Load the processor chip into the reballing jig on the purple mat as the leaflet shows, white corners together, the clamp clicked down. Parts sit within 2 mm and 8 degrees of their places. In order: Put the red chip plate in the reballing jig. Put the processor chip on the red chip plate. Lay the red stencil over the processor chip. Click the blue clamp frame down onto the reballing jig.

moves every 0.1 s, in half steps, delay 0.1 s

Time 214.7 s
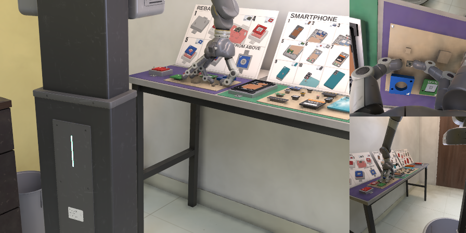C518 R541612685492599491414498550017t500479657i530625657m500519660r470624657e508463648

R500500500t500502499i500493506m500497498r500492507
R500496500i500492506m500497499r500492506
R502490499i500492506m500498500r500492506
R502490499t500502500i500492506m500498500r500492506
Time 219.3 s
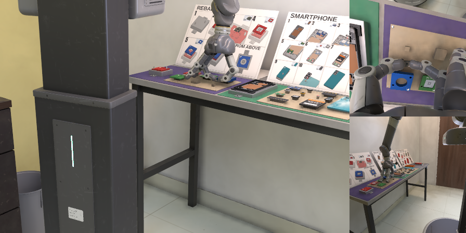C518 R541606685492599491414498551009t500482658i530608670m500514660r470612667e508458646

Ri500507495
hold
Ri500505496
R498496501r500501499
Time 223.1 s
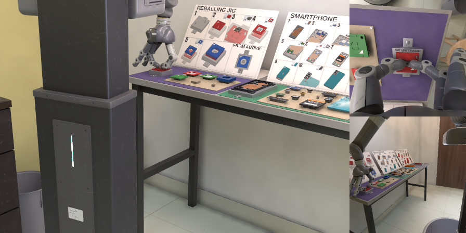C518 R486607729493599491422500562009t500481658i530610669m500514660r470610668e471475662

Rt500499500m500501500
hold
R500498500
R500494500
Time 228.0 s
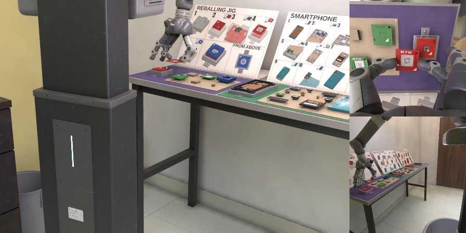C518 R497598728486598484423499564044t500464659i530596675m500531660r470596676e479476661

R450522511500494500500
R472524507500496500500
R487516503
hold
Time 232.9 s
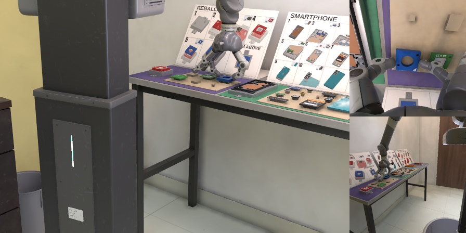C518 R551608696500600500418500558048t500463659i530624657m500534661r470624657e508464648

Rt500499501m500500501
Rt500501502i500498501m500497500r500497503
R500502500i500495504m500496499r500493506
Rt500503500i500494505m500496498r500493506
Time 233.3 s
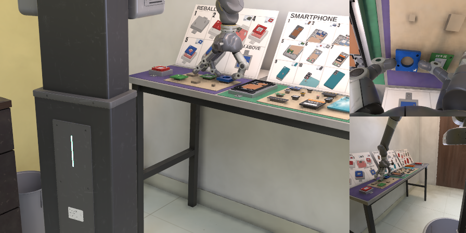C518 R551608696500600500418500558047t500463660i530622659m500534661r470622660e508464648

R500498500i500492506r500495504
R500490500i500492506r500495504
R500470500t500504497i500493505m500495498r500495503
R500454500i500493505r500495503
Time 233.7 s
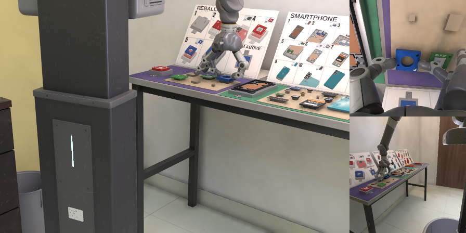C518 R551605696500600500418500558046t500463660i530613666m500533660r470614665e508461647

R500468500t500505497i500493505m500493498r500495504
R500490500t500505497i500493504m500492497r500492505
Ri500494503r500492505
Ri500494503r500496502
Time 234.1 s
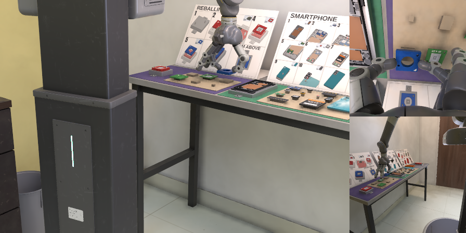C518 R551601696500600500418500558047t500463659i530604672m500534661r470606671e507458646

R498496501t500506497i500495503m500490496r500496502
R483488508t500507497i500501500m500489496r500498501
R465482517i500504498m500488495r500501499
R444482529t500508497i500506496m500487495r500504498e458484515
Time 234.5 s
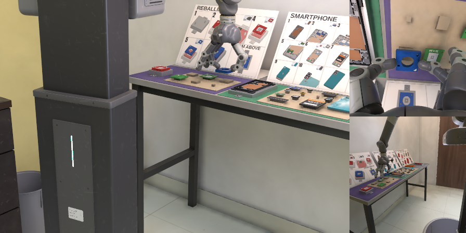C518 R548599698500600500418500558047t500463658i530603673m500534661r470603672e505456647

R427484537m500486495r500504498e449488520
R417490543500500500500e444490519
R411492545t500509496m500485494e442494520
R409494546501500502500e442498520
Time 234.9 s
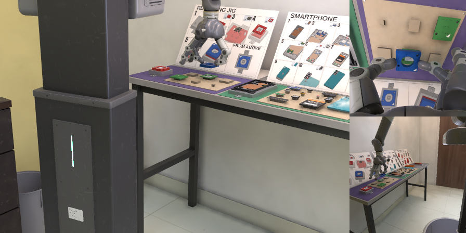C518 R530596707500600500418500558047t500463658i530607670m500533660r470607670e493454651

R410496548t500510496i500499501m500483493
R409500546
R409502546t500511495i500498501m500482492r500499500
R409504546503500500500
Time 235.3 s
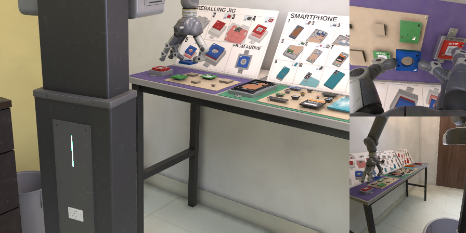C518 R510596717500600501419499558047t500463658i530606671m500533660r470607670e480455655

R409506546t500512495i500498501m500480492r500497501
R417510543t500513495i500498501m500479491r500496502
R428514538i500497502
R447518526t500514494i500497502m500478490r500497502
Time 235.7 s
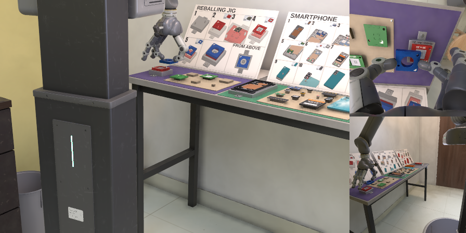C518 R491598727500600501419499558047t500463659i530603672m500533660r470603672e470460658

R467520516
R485512507503500500500t500515494i500497501m500477490r500497502
Ri500497501m500476489
Rt500516493i500497501m500475488r500497501
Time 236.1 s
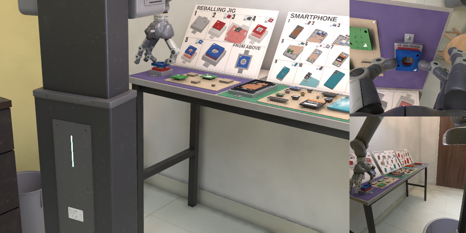C518 R487601729500600502419499558046t500463659i530599674m500533660r470600674e467463659

hold
Rt500517493i500498501m500474488r500497501
R500502500
R500504500500500497500t500517492i500497502m500473487r500498501
R501506502
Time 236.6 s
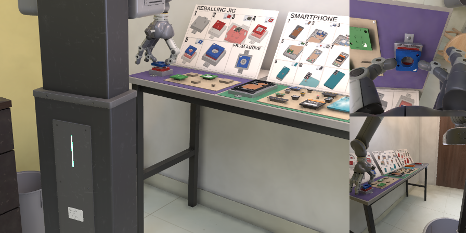C518 R487601729500600503419498558046t500463659i530597675m500533660r470597675e467463660

R500508500
R500510500
R500510500
R500510500
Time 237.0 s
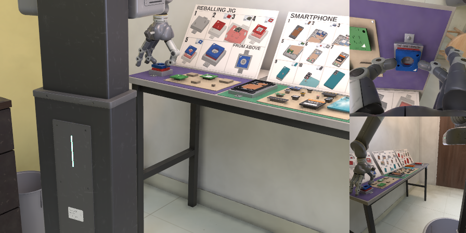C518 R487603730501600503419499558046t500463659i530595676m500533660r470596675e467465660

R500512497e495512504
R500516497
R500522497
R500526497
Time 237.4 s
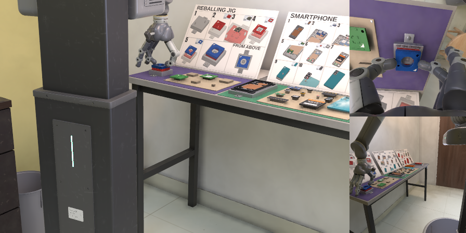C518 R487604730501600503419499558047t500463658i530595676m500533660r470596676e466466660

R500528497
R502526499498500501500
R500502503500500500500
R500502500
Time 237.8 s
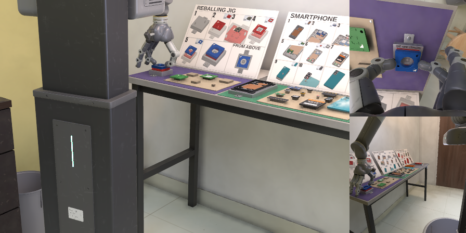C518 R487604730501600503419499558047t500462657i530595676m500533659r470596676e466466660

hold
hold
R503504500498500501500
hold
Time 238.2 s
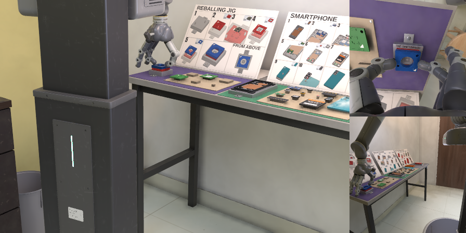C518 R487604730501600503419499558047t500462658i530595676m500533660r470596676e466465660

hold
R502502499
R502498499
R502496499
hold
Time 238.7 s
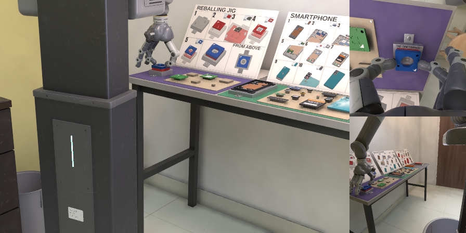C518 R487604730501600503419499558047t500463658i530595676m500533660r470596676e466465660

hold
R502500499t500512496m500480492r500499501
Rt500504499m500494498r500499500
R502496499t500499500m500501500r500500499
R500490500t500497504m500502501r500501500
R500472500t500496506m500504504r500501500
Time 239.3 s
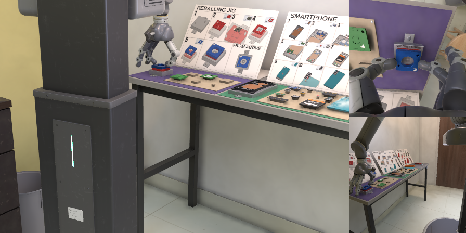C518 R487603730501600503419499558048t500462659i530595676m500534661r470596675e466464660

R499456498t500498504i500507497m500505506r500507497
R499442496507500499500t500499501i500517491m500503504r500516491
R499438488516500498500i500517490r500519488
R496430478523500497500i500515490r500518488
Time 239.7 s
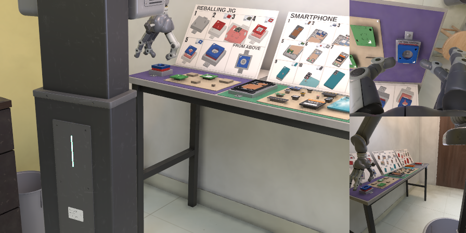C518 R487591729502600509419496558055t500460664i530609669m500539666r470610668e466452655

R494426467528500496500i500513490r500512491
R495428458529500495500t500499500i500511491r500508493
R493434449528500496500r500505496
R493444449528500496500
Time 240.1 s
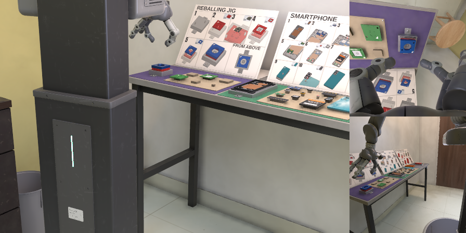C518 R485575720505595531419486556056t500459664i530623659m500539666r470623658e468430642

R494454454529500495500i500502498
R494466464525500496500i500501499
R496476472519500498500
R497488487510500500500
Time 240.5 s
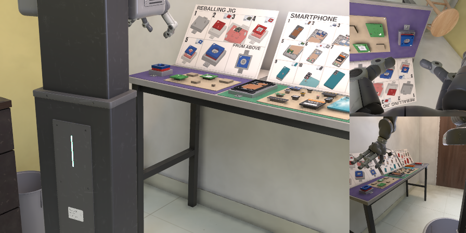C518 R484567712507587548418478553056t500459664i530624657m500539666r470625657e476419632

R500496497
hold
hold
hold
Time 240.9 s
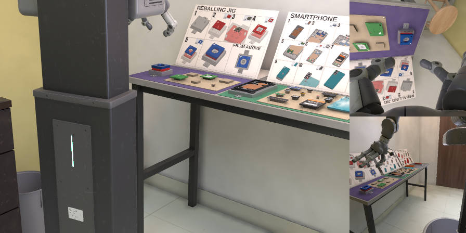C518 R484566712507587549418477553056t500459664i530624657m500539666r470624657e477419631

hold
hold
hold
hold
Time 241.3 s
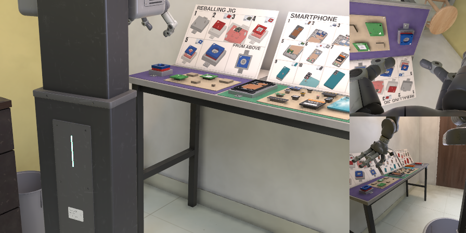C518 R484566712507587549418477553056t500459664i530624657m500539666r470624657e477419631

hold
hold
hold
hold
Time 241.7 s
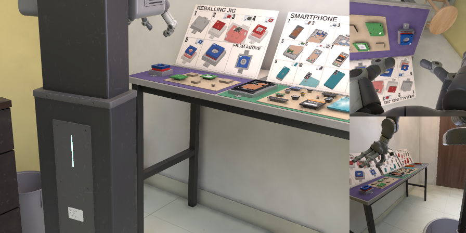C518 R484566712507587549418477553056t500459664i530624657m500539666r470624657e477419631

done
